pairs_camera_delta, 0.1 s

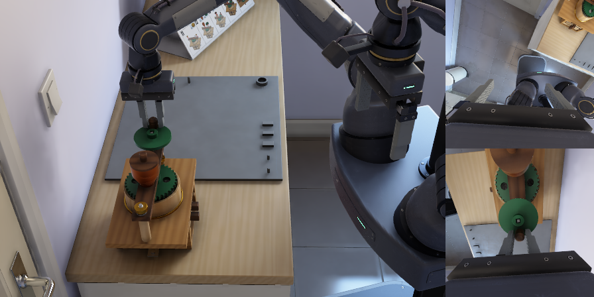R -155 -61 1384, 5 76 65, -100 2 5, 23. L 232 -34 917, 4 76 65, -25 -62 74, 110. Base. Camera 1070, -4 -76 -65

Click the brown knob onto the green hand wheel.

R: position x=+0 y=+0 z=+0 rotation rx=+0.0 ry=-0.1 rz=+0.0 grip=-23 | L: position x=+0 y=+0 z=+0 rotation rx=+0.0 ry=+0.0 rz=+0.0 | base forward=+0 left=+0 turn_left=+0.0
